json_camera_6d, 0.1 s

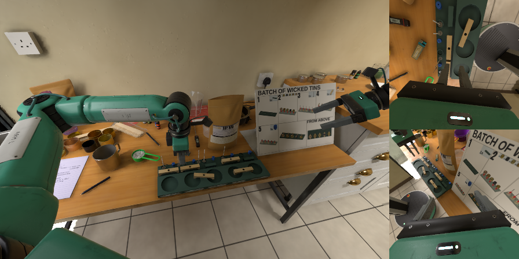R 449 -43 530, -72 34 60, 35 -58 74, 100. L -45 103 543, 0 78 62, 10 62 -78, 24. Base. Head 18 38. Camera 529, 0 -79 -62
{"right": {"position": [0.449, -0.043, 0.530], "rotation": [-0.599, -0.744, -0.297, 0.348, -0.576, 0.739], "gripper": 0.100}, "left": {"position": [-0.045, 0.103, 0.543], "rotation": [0.995, -0.063, 0.078, 0.100, 0.617, -0.781], "gripper": 0.024}, "base": [0.000, 0.000, 0.000], "head": [0.313, 0.662]}

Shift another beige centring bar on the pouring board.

{"right": {"position": [0.449, -0.042, 0.531], "rotation": [-0.599, -0.744, -0.298, 0.348, -0.576, 0.739], "gripper": 0.100}, "left": {"position": [0.002, 0.111, 0.539], "rotation": [1.000, 0.002, -0.004, -0.005, 0.619, -0.786], "gripper": 0.024}, "base": [0.000, 0.000, 0.000], "head": [0.311, 0.663]}
